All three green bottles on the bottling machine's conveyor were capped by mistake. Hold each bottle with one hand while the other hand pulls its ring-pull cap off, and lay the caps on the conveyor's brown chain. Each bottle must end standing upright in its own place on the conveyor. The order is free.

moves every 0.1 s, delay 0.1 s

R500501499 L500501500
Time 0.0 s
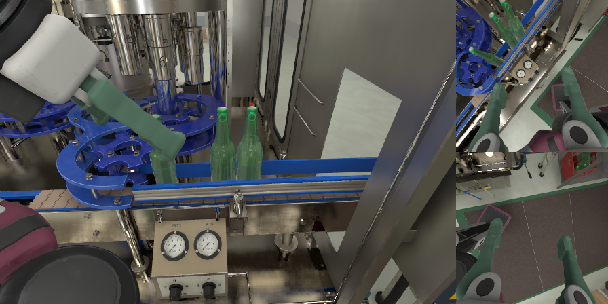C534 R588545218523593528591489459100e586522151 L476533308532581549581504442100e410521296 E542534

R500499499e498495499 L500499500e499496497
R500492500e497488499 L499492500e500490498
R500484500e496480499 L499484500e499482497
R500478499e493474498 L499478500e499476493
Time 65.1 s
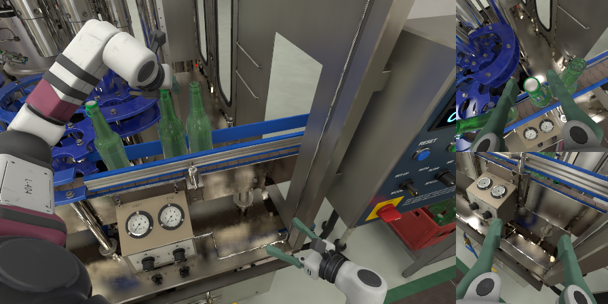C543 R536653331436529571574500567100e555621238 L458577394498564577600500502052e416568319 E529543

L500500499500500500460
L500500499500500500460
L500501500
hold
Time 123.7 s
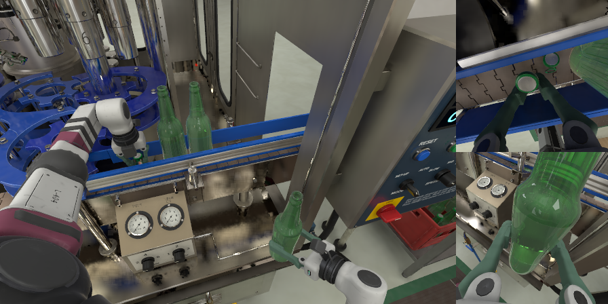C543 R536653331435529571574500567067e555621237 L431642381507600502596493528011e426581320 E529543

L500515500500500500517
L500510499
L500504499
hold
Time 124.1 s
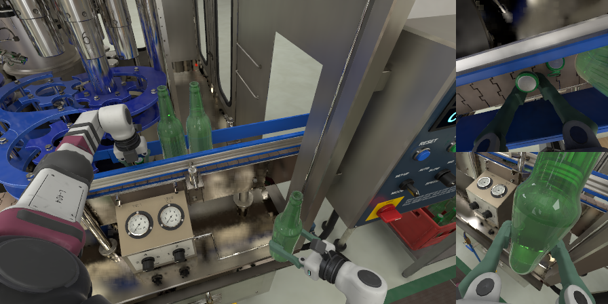C543 R536653331436529571574500567067e555621237 L431647381507600502596493528014e428581321 E529543

L499501499
hold
hold
hold
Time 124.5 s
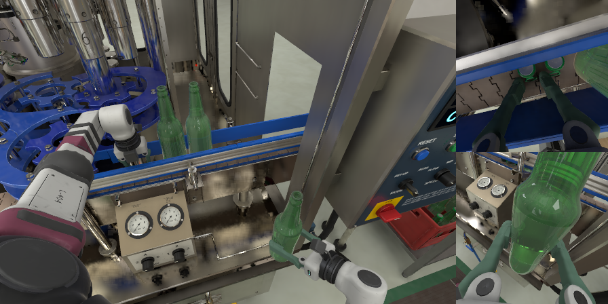C543 R536653331435529571574500567067e555621237 L431646381507600502596493528028e427581321 E529543

hold
hold
R499500500
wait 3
L498491499
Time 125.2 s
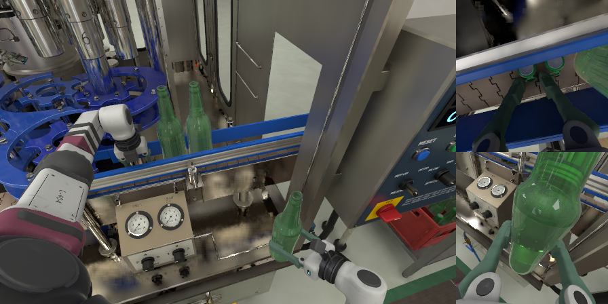C543 R536653331435529571574500567067e555621238 L431646381507600502596493528028e427581321 E529543

L498480499
R499499499 L499467500
L500458499
L501454498
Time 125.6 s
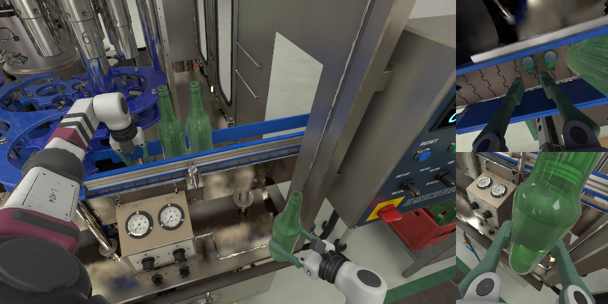C543 R536653331436529571574500567067e555621237 L431636381507600502596493528029e425579320 E529543

L503454498500501499500
L509455496502505498500
R500500500 L516456494505509497500
L524459490507512496500
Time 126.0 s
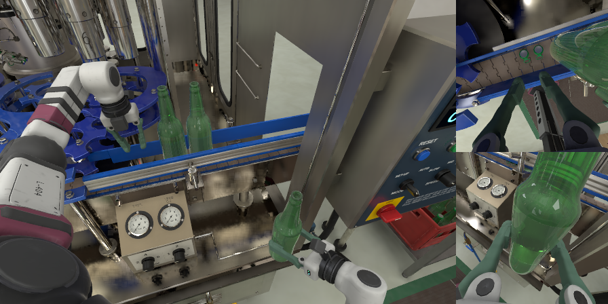C543 R536653331436529571574500567067e555621237 L434615380508600505597491523029e420572320 E529543

L530462487508514496500
L535469485509515497500
L539476484509516497500
L541485483509516496500
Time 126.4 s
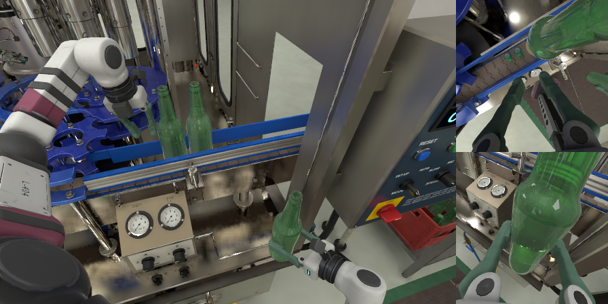C543 R536653331436529571574500567067e555621238 L448599375514598515599485500029e415568317 E529543

L543492483508516496523
L543498482508516497500
L544501480509516497500
L544504479509516496500
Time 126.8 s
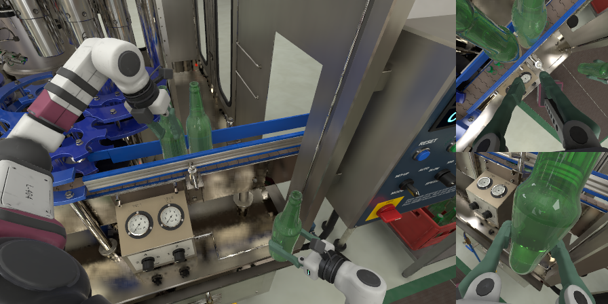C543 R536653331436529571574500567067e555621237 L466596367522594524595484475029e415571317 E529543

L543505478509516495500
L542506477509515495500
L542507477509515495500
L541507477509515494500
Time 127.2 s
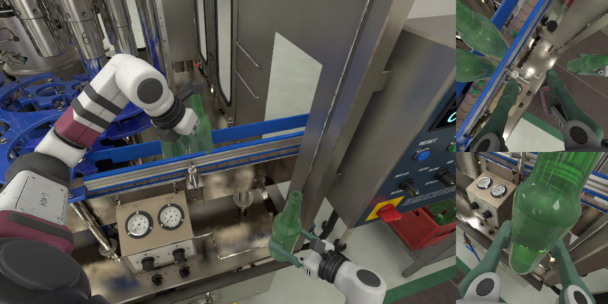C543 R536653331436529571574500567067e555621238 L485598358534589530586484452052e420579317 E529543

L539507476509515494500
L537507475510515494500
L536506474510514493500
L535505473510514493500
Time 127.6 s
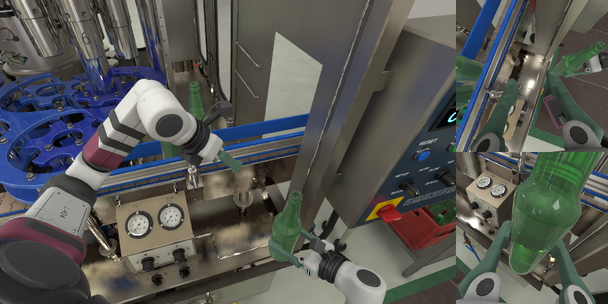C543 R536653331436529571574500567067e555621237 L500601349547582533573485433052e428591316 E529543

L535505473510514493500
L534504472510514493500
L532504472509513493500
L530502472509512493500
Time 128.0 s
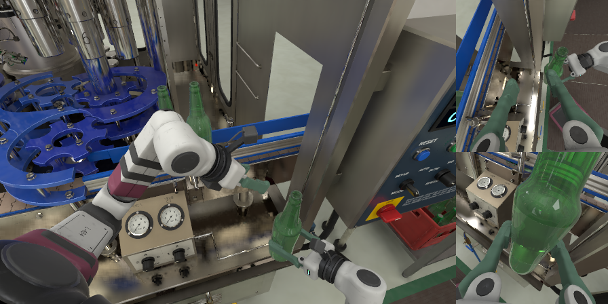C543 R536653331436529571574500567067e555621237 L517603336563570534554491416052e438604309 E529543

L527501474509511493500
L520501479507509495500
L512501486504506497500
L506500493502503498500
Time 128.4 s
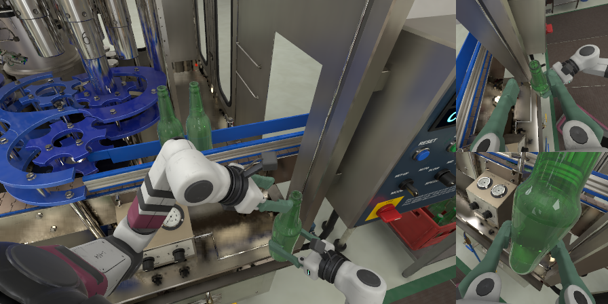C543 R536653331436529571574500567067e555621238 L527603327573561532542497409052e448615299 E529543

hold
hold
hold
hold
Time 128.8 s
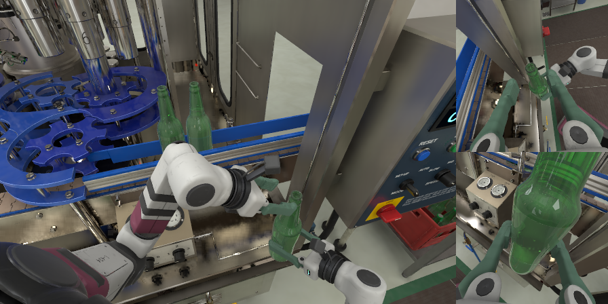C543 R536653331436529571574500567067e555621237 L529603325575559531539498408052e450617297 E529543

L500501498
R501500498
hold
R501499499
hold
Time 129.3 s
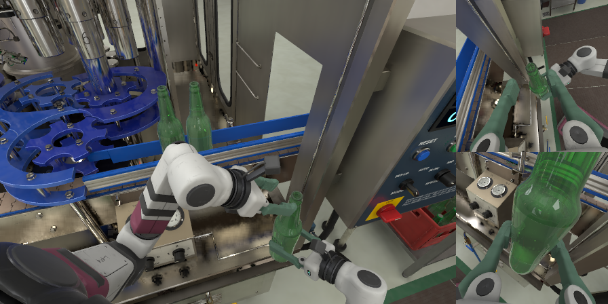C543 R536653331436529571574500567067e555621237 L529603325575559531539498408052e450617297 E529543

hold
hold
L505506501
L512511503501500499500
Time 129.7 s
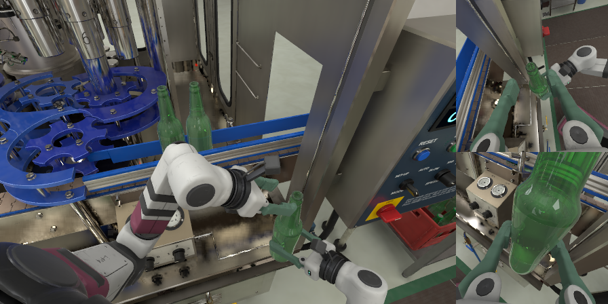C543 R536653331436529571574500567067e555621237 L529603325575559531539498408052e450617297 E529543

R500500499 L518514505
L520516506502500499500
L517515505
L512511504
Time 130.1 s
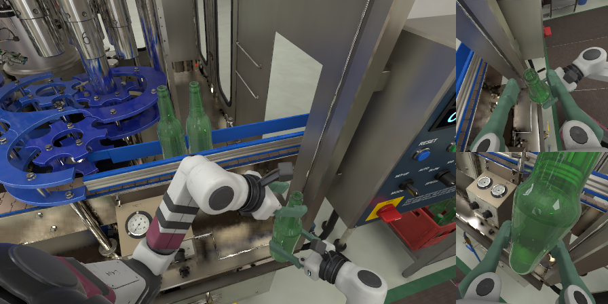C543 R536653331436529571574500567067e555621237 L536609328576557532539499408052e458621289 E529543

L505505502
hold
hold
L499501498501500500460
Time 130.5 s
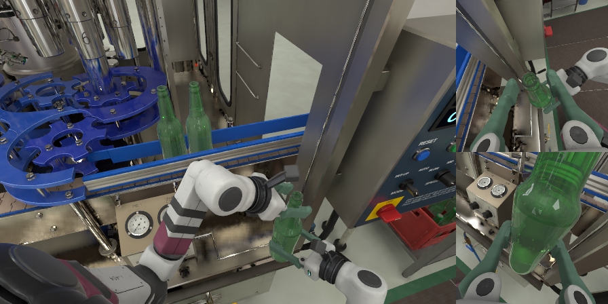C543 R536653331436529571574500567067e555621237 L539611329576557532539499408052e461622287 E529543

L500501498501500500460
L500500499500500500460
L500500499500500500460
L500501499500500500460
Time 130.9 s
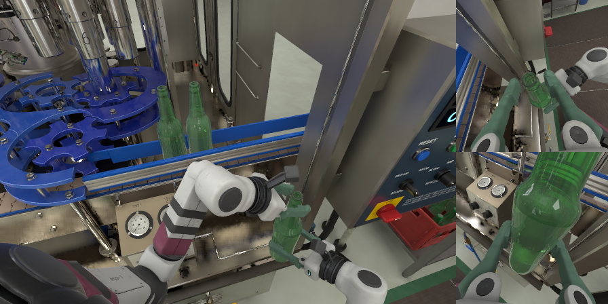C543 R536653331435529571574500567067e555621237 L539611329576557532539500408040e461622286 E529543

L499501499500500500465
hold
hold
hold
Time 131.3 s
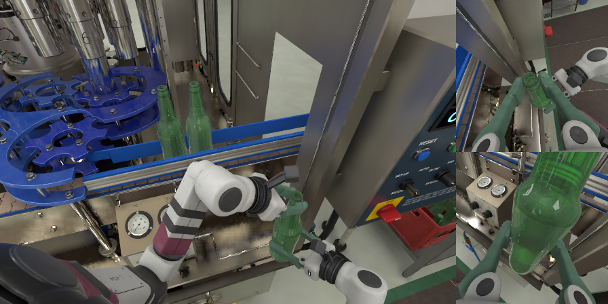C543 R536653331436529571574500567067e555621237 L539611329576557532539500408025e461622286 E529543

hold
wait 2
R500500500500500501533
hold
hold
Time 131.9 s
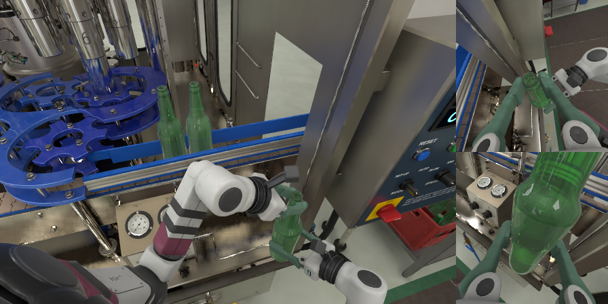C543 R536653331435529571574500568067e555621237 L539611329575557532539500408024e461622286 E529543

R500501498499500500500
hold
hold
hold
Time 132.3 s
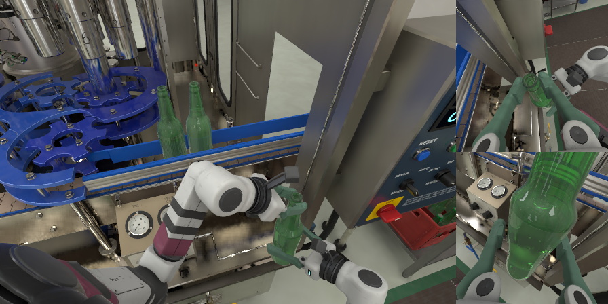C543 R536653331435529571574500567097e555621237 L539612329575557532539500408024e461622286 E529543

hold
L498499501
L495499505
L489499510
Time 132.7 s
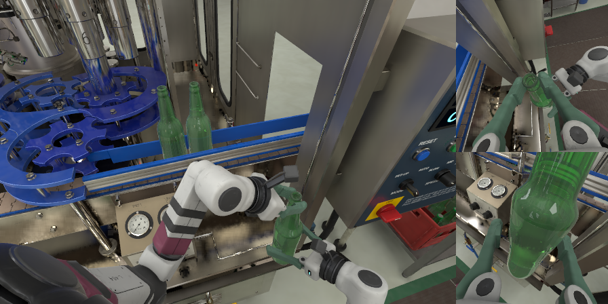C543 R536653331435529571574500567100e555621237 L539612329575557532539500408024e461622287 E529543

L484499515
L479499520
L474498524500501500500
L473497521501503500500
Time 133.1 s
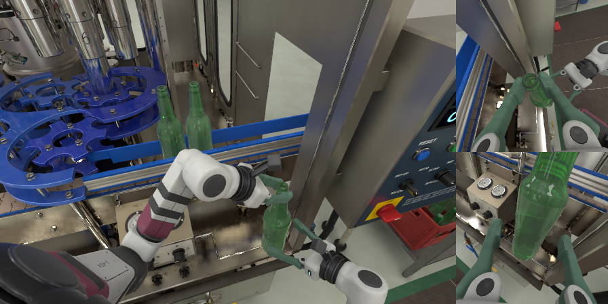C543 R536653331435529571574500567100e555621237 L531612338576557531539499408024e451618294 E529543

L474494513501505500500
L475490504500508500500
L475485497500511500500
L471483493501513500500
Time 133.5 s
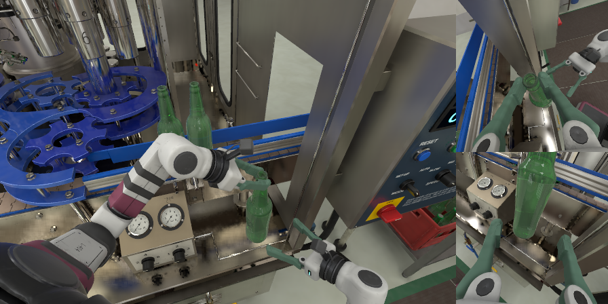C543 R536653331435529571574500567100e555621237 L520609343578557523529499404024e436610301 E529543

L466480492501515499500
L460478492500517500500
L455475492500519500500
L453474493500518500500
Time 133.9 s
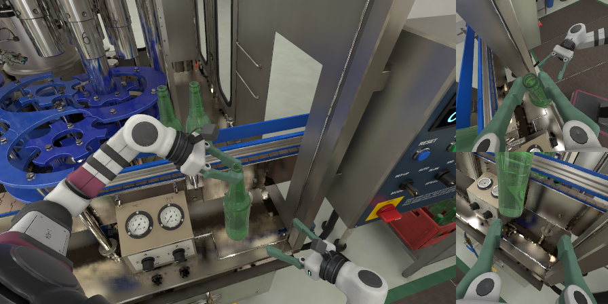C543 R536653331435529571574500567100e555621237 L504600340582557504505500400024e419597305 E529543

L453473495500516500500
L452473496500514500500
L452473499500513500500
L453473502500510499500
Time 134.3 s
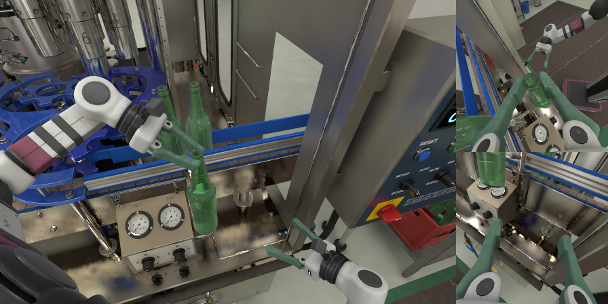C543 R536653331435529571574500567100e555621237 L483588339580558485482500402024e404577303 E529543

L453474507500506499500
L453475511500502500500
L453475514500498500500
L454476516500495500500
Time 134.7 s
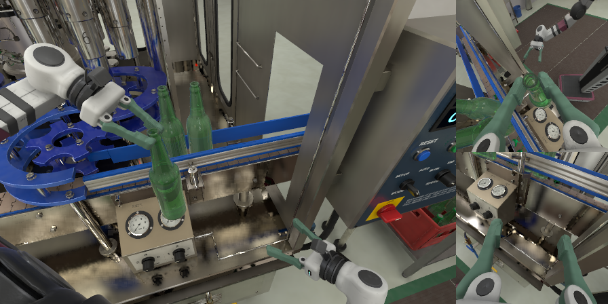C543 R536653331435529571574500567100e555621237 L462577344580557480476500403024e397560300 E529543

L454477518499492500500
L454478519499488500500
L454478520500485500500
L455481518500484500500
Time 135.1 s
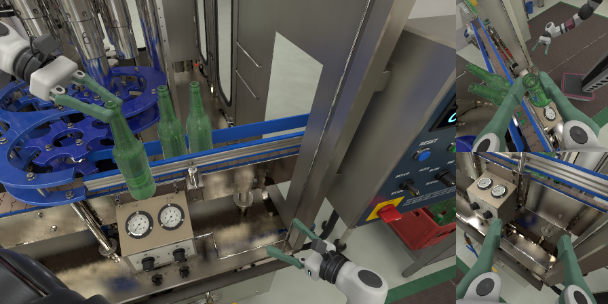C543 R536653331435529571574500567100e555621237 L441567353582557492491500400024e396549298 E529543

L459484514500484500500
L465488514500484500500
L473491516500484500500
L480495519499484499500
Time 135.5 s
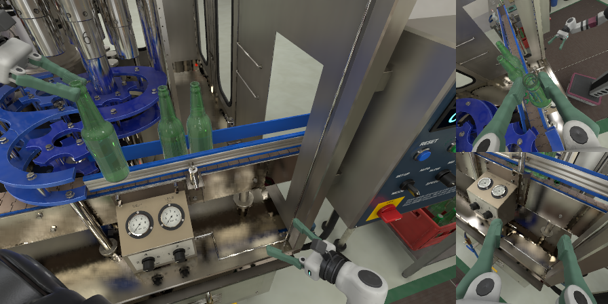C543 R536653331435529571574500567100e555621237 L425560361581558513515501401024e397545298 E529543

L485497524499483499500
L488499527499483499500
L491499525500485500500
L495499519500487500500
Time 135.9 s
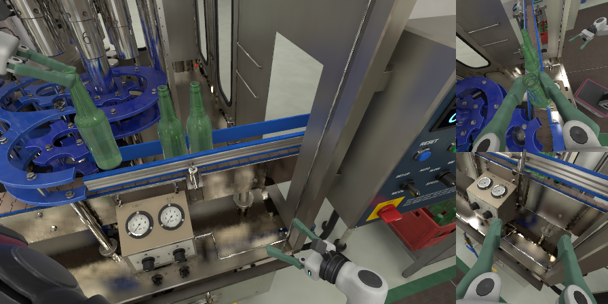C543 R536653331435529571574500567100e555621237 L418559372576557532539500408024e399549303 E529543

L496499514500490499500
L497502509500493499500
L499507505500495500500
L499513501
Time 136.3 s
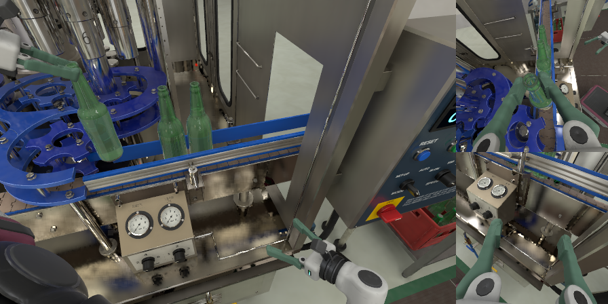C543 R536653331435529571574500567100e555621237 L416560379571557542551501414024e401550306 E529543

L500518498
L501522497
L501524497
L501525497
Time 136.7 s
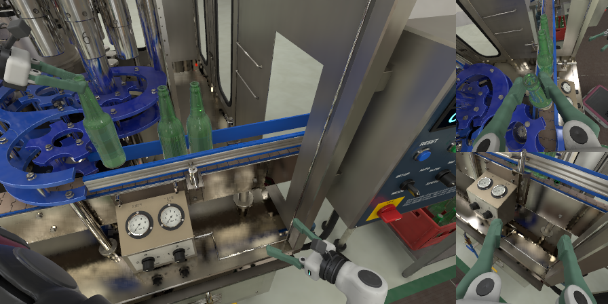C543 R536653331435529571574500567100e555621237 L415569380570557543552501415024e399553303 E529543

L501526497
L501523497
L501518497
L501510497
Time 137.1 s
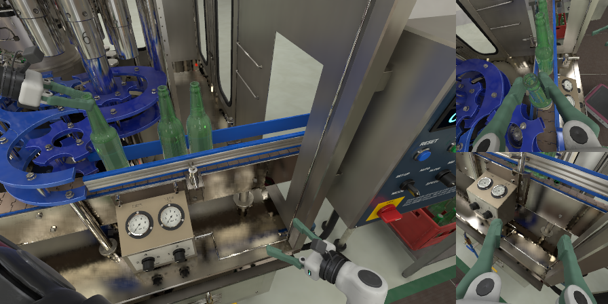C543 R536653331435529571574500567100e555621237 L415581380570557543552501415024e398559300 E529543

L501503497
hold
hold
hold
hold
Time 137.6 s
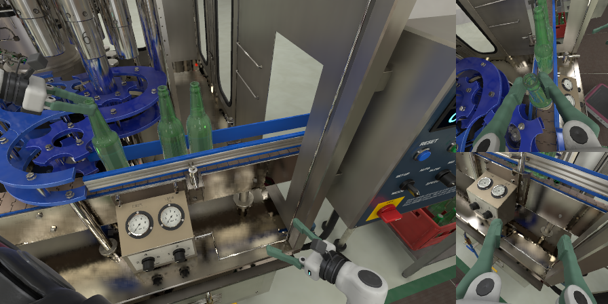C543 R536653331435529571574500567100e555621237 L415583380570557543552500414024e397561300 E529543

hold
R501502499 L502497497
L503496497
R502501499
hold
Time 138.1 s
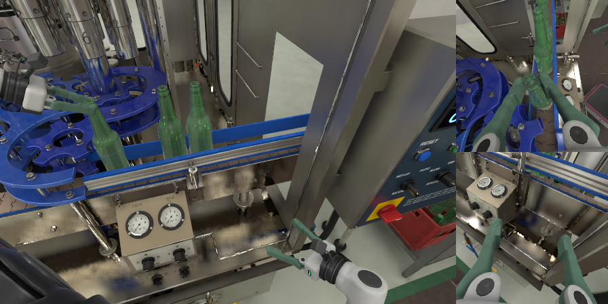C543 R536653331435529571574500567100e555621237 L416582379570557543552500414024e397560299 E529543

hold
hold
L500500498
L500502498
L501504498
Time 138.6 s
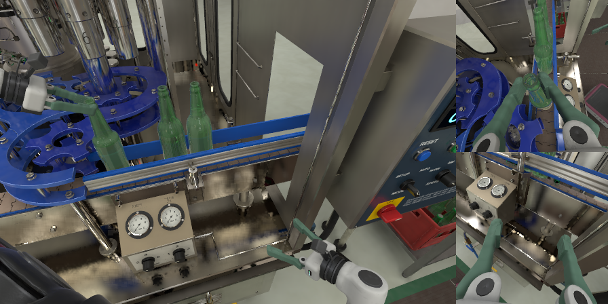C543 R537653331435529571574500567100e556621237 L416583380570557543552500414024e397560299 E529543

L501504498
L501504498
L501504498
L500498498
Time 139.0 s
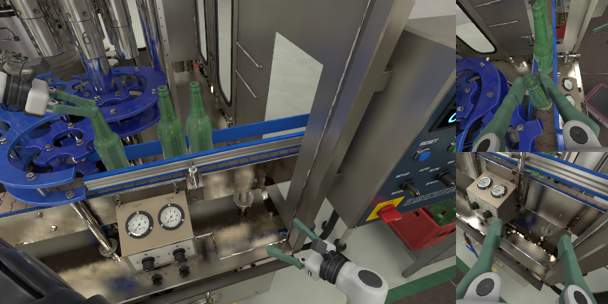C543 R537653331435529571574500567100e555621237 L416585380570557543552501414024e397562300 E529543

L500498499
hold
hold
hold
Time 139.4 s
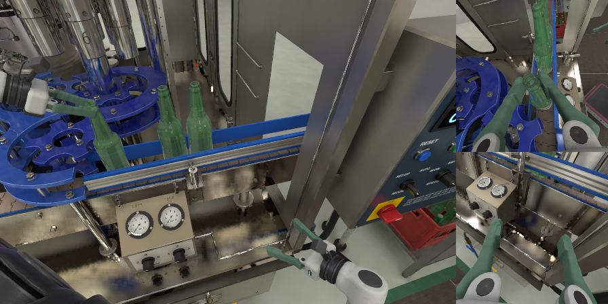C543 R537653331435529571574500567100e556621237 L416584379570557542552500414024e397561299 E529543

hold
L501500498500500500528
hold
hold
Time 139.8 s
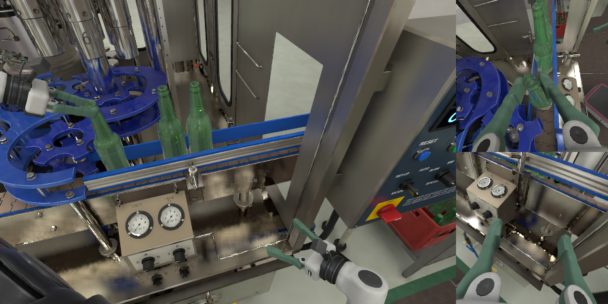C543 R537653331435529571574500567100e555621237 L416585380570557543552500414024e397561300 E529543

hold
hold
hold
hold
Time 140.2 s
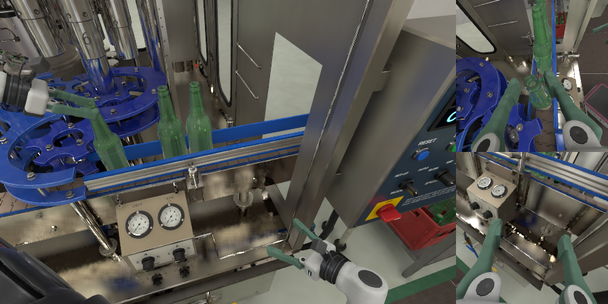C543 R536653331435529571574500567100e555621238 L416584380570557543552500414048e397561300 E529543

hold
L500498499
L497489497
L493479495500500500540
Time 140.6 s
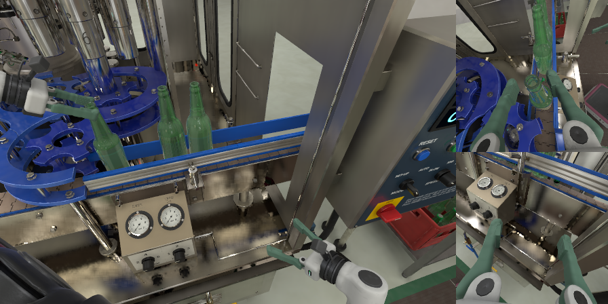C543 R537653331435529571574500567100e555621238 L416583379570557542552500414052e397561300 E529543

L488470492500500500540
L483465488500500500540
L478468482500500500540
L475474480500500500540
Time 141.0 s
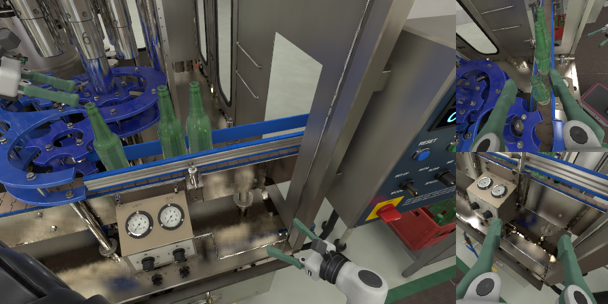C543 R536653331435529571574500567100e555621238 L409569375570557543552500415063e396553299 E529543

L479481482500500500533
L486488487
L494496494
hold
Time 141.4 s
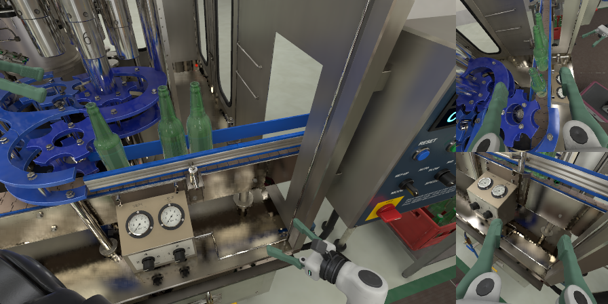C543 R537653331435529571574500567100e555621238 L401562369570557543552500415098e396547298 E529543

L501502500
hold
hold
hold
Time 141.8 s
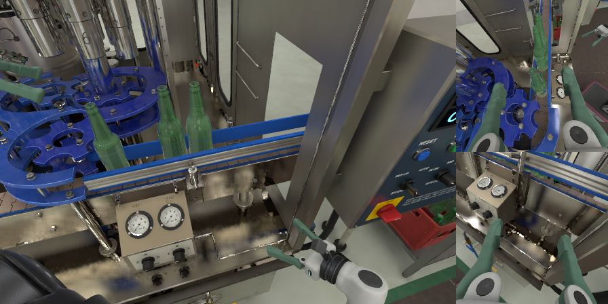C543 R537653331435529571574500567100e555621237 L401562369570557543552500415100e395547297 E529543

hold
hold
hold
hold
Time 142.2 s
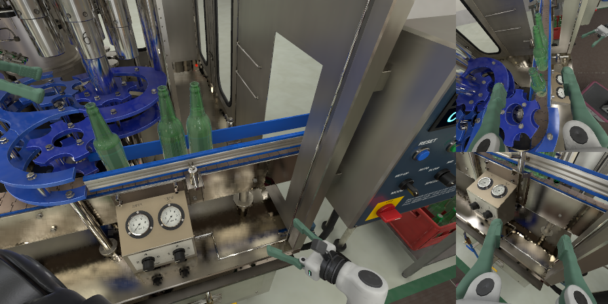C543 R537653331435529571574500567100e555621238 L401562369570557543552500415100e396547297 E529543

hold
hold
hold
hold
